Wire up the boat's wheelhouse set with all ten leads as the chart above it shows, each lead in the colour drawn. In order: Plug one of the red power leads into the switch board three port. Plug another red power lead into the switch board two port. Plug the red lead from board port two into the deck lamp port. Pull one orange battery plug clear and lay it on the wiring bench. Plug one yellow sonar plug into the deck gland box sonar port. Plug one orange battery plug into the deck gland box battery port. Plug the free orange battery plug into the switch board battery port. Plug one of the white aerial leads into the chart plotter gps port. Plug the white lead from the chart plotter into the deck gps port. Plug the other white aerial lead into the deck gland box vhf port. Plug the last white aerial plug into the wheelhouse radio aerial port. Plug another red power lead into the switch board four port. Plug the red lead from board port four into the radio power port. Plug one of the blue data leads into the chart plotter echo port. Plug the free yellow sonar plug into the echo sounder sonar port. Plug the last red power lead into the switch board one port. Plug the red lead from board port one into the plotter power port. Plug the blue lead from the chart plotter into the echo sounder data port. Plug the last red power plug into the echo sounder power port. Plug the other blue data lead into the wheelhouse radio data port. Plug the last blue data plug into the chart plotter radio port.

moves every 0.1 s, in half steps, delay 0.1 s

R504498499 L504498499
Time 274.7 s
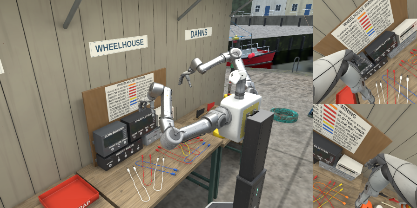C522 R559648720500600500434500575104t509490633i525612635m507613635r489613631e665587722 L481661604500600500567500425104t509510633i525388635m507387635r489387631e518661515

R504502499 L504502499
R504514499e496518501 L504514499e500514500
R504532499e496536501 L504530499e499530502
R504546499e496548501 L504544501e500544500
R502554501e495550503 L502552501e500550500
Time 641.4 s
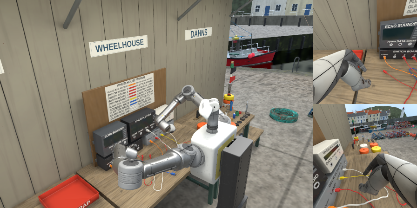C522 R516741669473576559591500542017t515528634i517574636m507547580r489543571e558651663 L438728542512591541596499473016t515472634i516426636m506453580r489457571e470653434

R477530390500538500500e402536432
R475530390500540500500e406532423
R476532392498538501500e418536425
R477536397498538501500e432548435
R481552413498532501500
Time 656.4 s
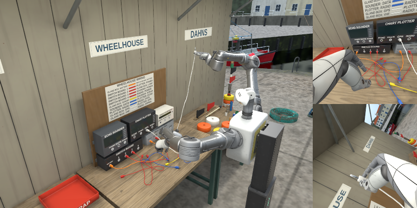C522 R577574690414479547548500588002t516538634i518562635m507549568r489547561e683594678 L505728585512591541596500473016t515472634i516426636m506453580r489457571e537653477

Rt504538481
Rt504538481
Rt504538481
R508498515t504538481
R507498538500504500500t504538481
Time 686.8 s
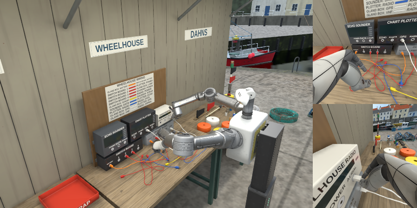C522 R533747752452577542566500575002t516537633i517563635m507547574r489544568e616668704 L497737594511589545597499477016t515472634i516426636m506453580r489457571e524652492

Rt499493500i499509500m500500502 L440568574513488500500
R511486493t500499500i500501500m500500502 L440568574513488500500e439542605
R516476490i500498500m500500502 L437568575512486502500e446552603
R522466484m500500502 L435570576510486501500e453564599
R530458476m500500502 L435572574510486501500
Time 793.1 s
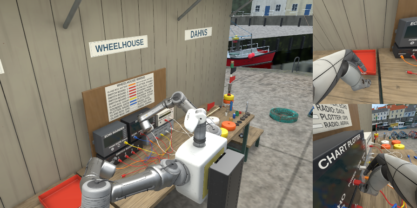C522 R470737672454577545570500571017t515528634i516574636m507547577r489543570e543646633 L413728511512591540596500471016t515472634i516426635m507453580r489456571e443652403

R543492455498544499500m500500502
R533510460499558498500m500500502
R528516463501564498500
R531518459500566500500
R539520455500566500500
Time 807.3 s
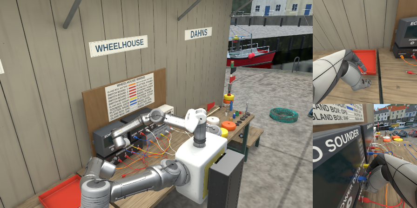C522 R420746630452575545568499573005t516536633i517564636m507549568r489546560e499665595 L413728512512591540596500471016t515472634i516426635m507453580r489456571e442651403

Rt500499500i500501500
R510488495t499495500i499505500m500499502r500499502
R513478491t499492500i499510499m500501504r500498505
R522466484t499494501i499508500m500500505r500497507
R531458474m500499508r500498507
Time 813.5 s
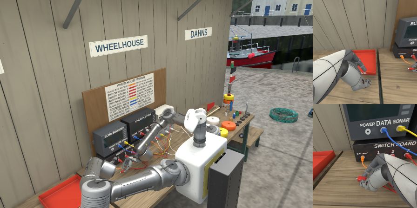C522 R430777593447577464443500582002t516538634i517563635m507548568r489546561e522680627 L413728511512591540596500471016t515472634i516426635m507453580r489456571e442651403

R509438497500508500500t501518494e497448495
R512410493500512500500t502520493i504481493e502428494
R513392491500516500500t502524490i504477490e508416494
R515384492500516500500t503528488i505473488e511412491
R513384491500516500500t503531486i503469485e512414487
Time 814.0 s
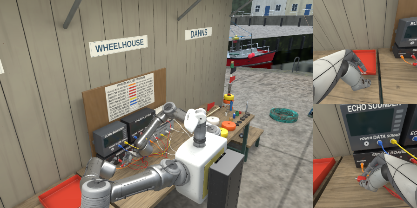C522 R432757592444577469452500588001t517539634i521563635m507549568r489547560e524661626 L413728511512591540596500471016t515472634i516426635m507453580r489456571e443651403

R512396493500522500500t504534483i503466481e508424481
R512414493498528499500t505538481i508463479e497440474
R511446497500542500500t505538481
R511478499500554500500t505537481
R509496499500560500500t505537481
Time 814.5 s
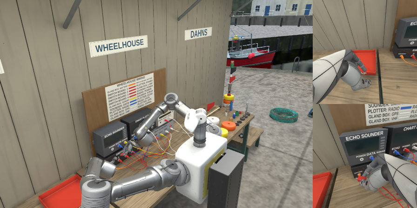C522 R434737591438576483473500596001t517539634i517563635m507549567r489547560e524648621 L414728511512591540596500471016t515472634i516426635m507453580r489456571e442651403

R506500500500562500500t505537481
R506500500500562500500t505537481
R506500500500562500500t505537481
R502502507500560500500t505537481
R489506515500556500500t505537481
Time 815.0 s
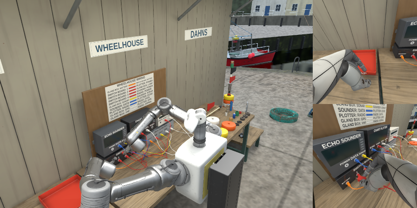C522 R436736593439576520532500595001t517539634i517563635m507549567r489547560e509655607 L413728511512591540596500471016t515472634i516426635m507453580r489456571e442651403

R464516537501546498500t505537481
R441524557500536500500t505537481
R429528566500528500500t505537481
R432528565501520502500t505537481
R449526549501512502500t504537481
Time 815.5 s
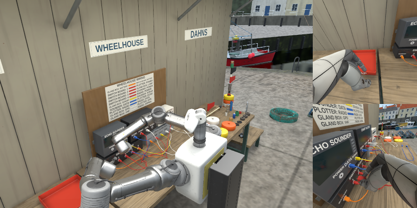C522 R423742606451577540564500577001t517539634i517563635m507549567r489547560e499669597 L413728511512591540596500472016t515472634i516426635m507453580r489456571e442651403

R469520532t504537481
R486510517t504537481
Rt504537481
Rt504534483i507465481
Rt502527488i505472486m500500499r500500499
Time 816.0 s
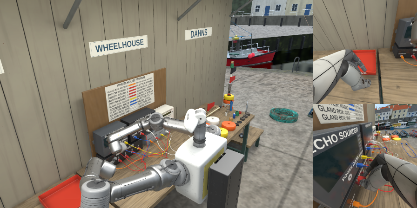C522 R416746612452577543566500575001t517539634i517563635m507549567r489547560e498674594 L413728511512591540596500471016t515472634i516426635m507453580r489456571e442651403

R502498501t501519493i504479492
R494498505500502500500t501516494i503482493
R488498511499504498500t501516494
R486500512497504497500t501517494m500500501
R485498514498504499500t501517494r500500501
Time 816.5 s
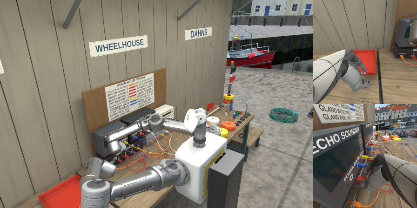C522 R414746614454578543568500574002t517538634i519564635m507549567r489547559e496676591 L413728511512591540596500471016t515472634i516426635m507453580r489456571e442651403

R488498513t501517494
R493496510t501518494
R498496508t502517494
R496498507t502519493i502480492
Rt503524491i503476490
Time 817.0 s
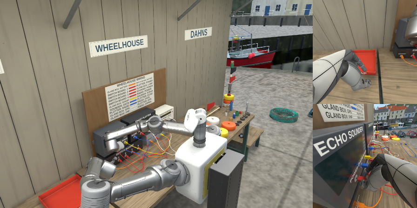C522 R412746616455578543569500572002t517538634i519564635m507549567r489547560e495678589 L414728511512591540596500471016t515472634i516426635m507453580r489456571e442651403

Rt503527488i504473487
Rt504531486i506469485
R501500504500500500500t504535483i507466482
Rt505538481i508463479
Rt505538481
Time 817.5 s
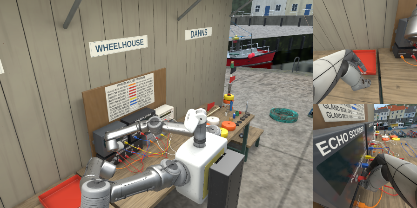C522 R411746617455578543569500572001t517539634i517563635m507549567r489547560e495679588 L414728511512591540596500471016t515472634i516426635m507453580r489456571e442651403

Rt505537481
R498500508t505537481
R495500511t505537481
R491500514t505537481
R491502516t505537481
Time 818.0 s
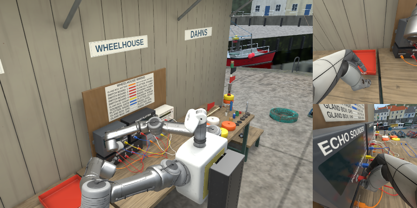C522 R410746617455578543569500572001t517539633i517564635m507549567r489547560e495680587 L414728511512591540596500471016t515472634i516426635m507453580r489456571e442651403

R491502516t505537481i508462478
R493500510t504537481
Rt505537480i508463479
Rt505537480
Rt505537481
Rt505537481
Rt503528487i506470486
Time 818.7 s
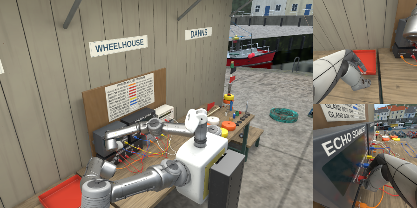C522 R410746618455578543569500573000t517540633i517564635m507549567r489547560e494681586 L414728511512591540596500471016t515472634i516426635m507453580r489456571e442651403

R498500506t501510497i502489497
R501498502t500499500i500501500
R501498502
hold
Rt500500499i500500499
R507494496t500498500i500502500
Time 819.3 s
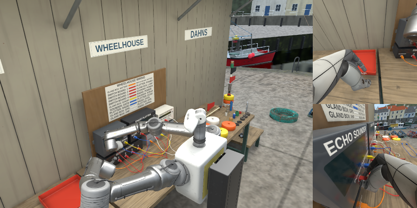C522 R409746618455578543569500572004t517538633i517567636m507549567r489547560e494680587 L413729512512591540596500471016t515472634i516426635m507453580r489456571e442651403

R510486495t499491500i500506500m500499503r500498503
R516474490t498490501i499508500m500499505r500497507
R526462483t499492501i500506500m500499508r500497507
R537456474i500501500m500500505r500498507
R554456466500502500500m500501504
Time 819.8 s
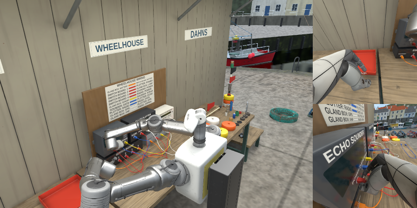C522 R413740615454578543569500573017t515528634i516575635m507547574r489544567e497672592 L413728511512591540596500471016t515472634i516426635m507453580r489456571e442651403

R571460467500506500500m500500502r500500503
R590476488498514499500m500500502
R604496515498522499500m500500502r500500501
R611508532501528498500m500500502r500500501e531474543
R614512539501530498500m499500502e527462529
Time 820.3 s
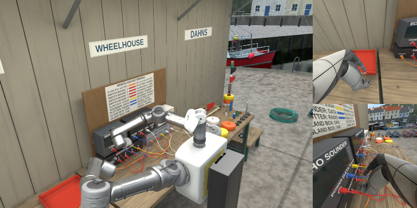C522 R431734611457577547574501567017t515528634i517574635m507548577r489543571e504663602 L413728511512591540596500471016t515472634i516426635m507453580r489456571e442651403

R612512543499532498500e530462530
R611512549499534498500m500500502e533474535
R607514554499534498500e537488543
R606516558500534500500
R607516560500534500500
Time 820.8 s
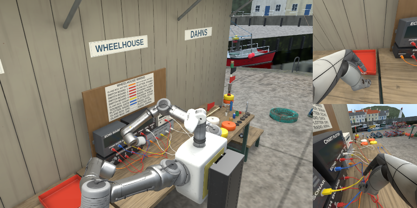C522 R462738625473577557591501542017t515528634i517574635m507547580r489543571e516654615 L413728511512591540596500471016t515472634i516426635m507453580r489456571e442651403

R607516560501534498500
R605516559499532498500
R604516557499532498500
R606516558500534500500
R606516558500534500500
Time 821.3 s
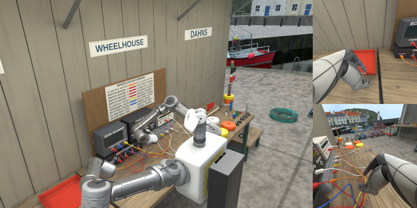C522 R490743640491578562599500514017t515528634i517574635m507547580r489543571e532656630 L413728511512591540596500471016t515472634i516426635m507453580r489456571e443651403

R605518559501532498500
R604520557501532498500
R605522553500532500500e565510534
R606524551500530500500
R606526551500530500500
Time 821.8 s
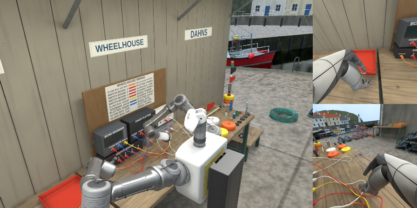C522 R518748655509577563599501485017t515528634i517574635m507547580r489543571e551658641 L413728511512591540596500471016t515472634i516426635m507453580r489456571e443652403

R603526553500530500500
R605526553500530500500
R605526553501530498500
R606526551501530498500
R604526551502530501500
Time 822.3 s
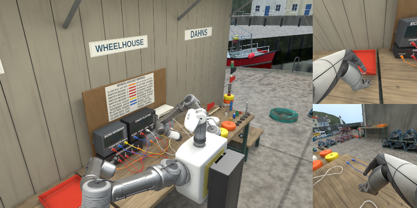C522 R546755669526577558591500459017t515528634i517574635m507547580r489543571e571663647 L414728511512591540596500471016t515472634i516426635m507453580r489456571e443652403

R604528551502530501500
R604530551500530500500
R600536549500528500500
R596544548500526500500
R596552548500526500500
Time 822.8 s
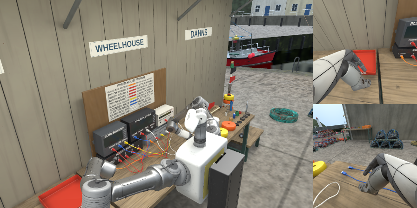C522 R573764682541577549576500436017t515528634i517574635m507547580r489543571e586670649 L414728511512591540596500471016t515472634i516426635m507453580r489456571e443652403

R590552547502526501500
R580544539502522501500
R562534529502518501500
R537518516
hold
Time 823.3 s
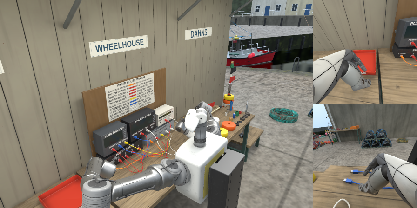C522 R594776692551577539561500421017t515528634i517573635m507547580r489543571e591680650 L414728512512591540596500471016t515472634i516426635m507453580r489456571e443652403

hold
hold
R501498498500500500500
hold
R509504505
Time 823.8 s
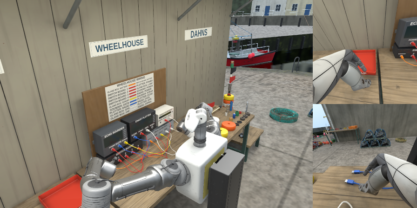C522 R595776692550577540562500421017t515528634i517574635m507547580r489543571e591680650 L414728512512591540596500471016t515472634i516426635m507453580r489456571e442651403

R523510515
R538520526
R548526534
R547530531
R533532523
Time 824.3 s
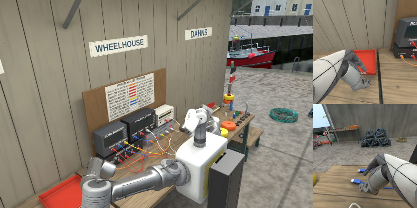C522 R603781699551577539561500421017t515528634i517573635m507547580r489543571e592685650 L414728512512591540596500471016t515472634i516426635m507453580r489456571e443652403

R517530512t501504500i500497500
R508524502t501507500i500494500
R504514499t501505500i500493500
Rt501504500
Rt500504500i500495500
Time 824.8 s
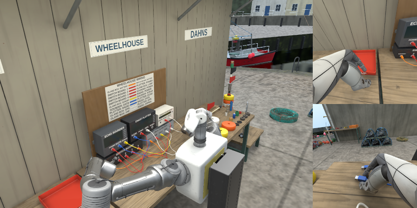C522 R606787701551577540561500421008t516533634i517567636m507548580r489543571e591692650 L414728511512591540596500471016t515472634i516426635m507453580r489456571e443651403

hold
Rt500501500i500499500
Rt501512497i502489497m500499499r500500499
R503500497t502522493i504479492m500500496r500500497
R503492497t503530488i505473487
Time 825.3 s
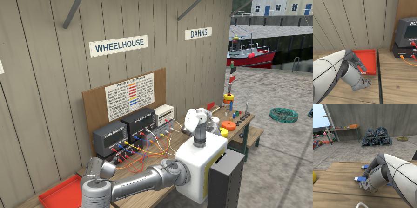C522 R606788701550577540562501421003t516536634i518562635m507547579r489543570e592691650 L414728512512591540596500471016t515472634i516426635m507453580r489456571e442651403

R502480499t505537482i507466481m500500496r500500497
R501466498t503530487i504472486m500500497r500500497
R501458498t502521492i503480491m500500497r500500497
R501454498t502518494i503483493m500500497r500500497
R501464498t502518493m500500497r500501497
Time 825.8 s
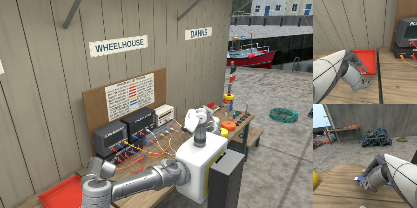C522 R606780701550577540562500421002t516537634i517562635m507548573r489543565e594685650 L414728512512591540596500471016t515472634i516426635m507453580r489456571e443651403

R502482499t502518493m500500497r500501497
Rt502518494m500500497r500501497
Rt502518494m500500497
Rt502518494m500501497r500501498
Rt502518494
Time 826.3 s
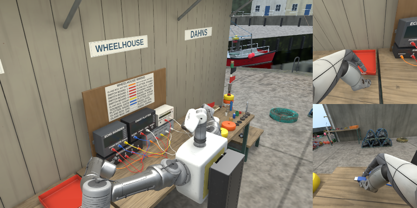C522 R606778702550577540562500421002t516536634i518562635m507548569r489545561e595683650 L414728512512591540596500471016t515472634i516426635m507453580r489456571e442651403

R499496496t502519494r500502499
R497496495t502519494
R499498496t502519493
Rt502518493
Rt502518493
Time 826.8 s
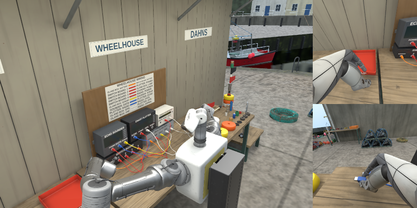C522 R606778701550577540562500421003t516537634i518562635m507549568r489547560e595683650 L414728512512591540596500471016t515472634i516426635m507453580r489456571e442651403

Rt502518494
R497494497500498500500t502518494
R481474500500488500500t502518494
R459450504500474500500t502518494
R437428508500462500500t502521493i503481492
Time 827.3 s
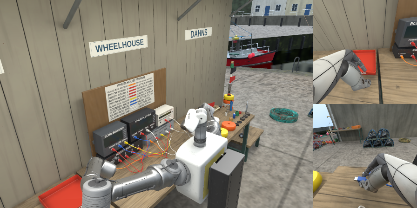C522 R602773702546577544569500427003t516536634i518562635m507549568r489547560e595678650 L414728512512591540596500471016t515472634i516426635m507453580r489456571e442651403

R422418509500454500500t502519494i502483493e497438495
R410422512500446500500t503521493i503481492e491444495
R404432514501442498500t503524491i504477490e487452494
R400438518501440498500t503523491i504478491e481456494
R400442518502438501500t503520493i503481492
